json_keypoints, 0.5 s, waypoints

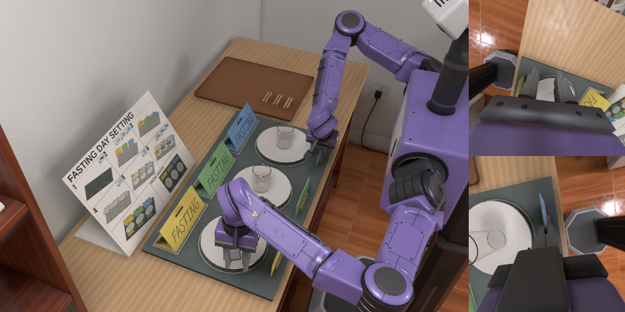R 332 -140 64, -3 -47 -88, -100 6 0, 5. L 427 448 164, -4 10 -99, 99 11 -3, 32. Base. Camera 228 1014 1094, 25 -68 -69, -94 -34 0
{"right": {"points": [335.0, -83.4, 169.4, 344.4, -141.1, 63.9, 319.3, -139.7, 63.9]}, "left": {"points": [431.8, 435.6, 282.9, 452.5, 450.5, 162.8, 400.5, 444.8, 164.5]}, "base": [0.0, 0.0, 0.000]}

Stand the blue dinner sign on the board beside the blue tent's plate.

{"right": {"points": [334.7, -82.8, 162.9, 352.7, -140.7, 57.2, 310.7, -138.4, 57.2]}, "left": {"points": [431.7, 435.8, 282.9, 452.3, 450.6, 162.7, 400.4, 444.9, 164.5]}}
